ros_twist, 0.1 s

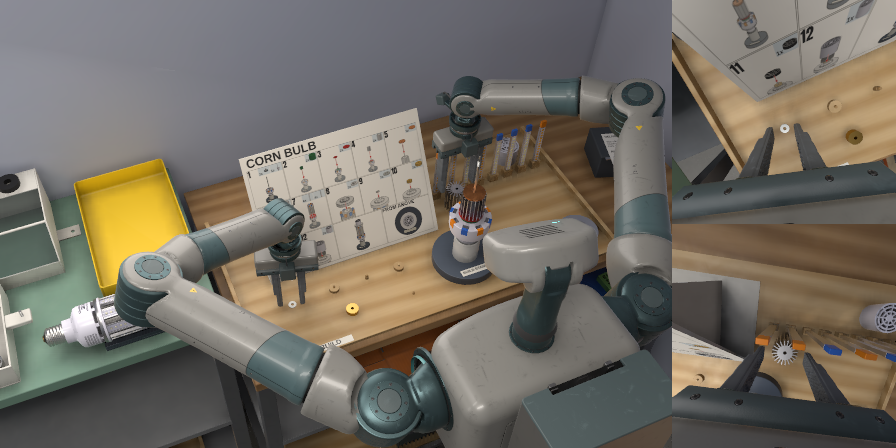R 656 -222 96, 0 0 -100, -1 -100 0, 71. L 533 247 36, 0 0 -100, -27 -96 0, 37. Base. Camera -465 514 1468, 61 -23 -76, -38 -93 -2

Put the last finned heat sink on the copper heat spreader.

right_twist: {linear: {x: -0.003, y: -0.003, z: -0.065}, angular: {x: 0.00, y: 0.00, z: 0.00}}
right_gripper: {position: 0.071}
left_twist: {linear: {x: 0.000, y: 0.000, z: 0.000}, angular: {x: 0.00, y: 0.00, z: 0.00}}
left_gripper: {position: 0.037}
cmd_vel: {linear: {x: 0.000, y: 0.000}, angular: {z: 0.00}}
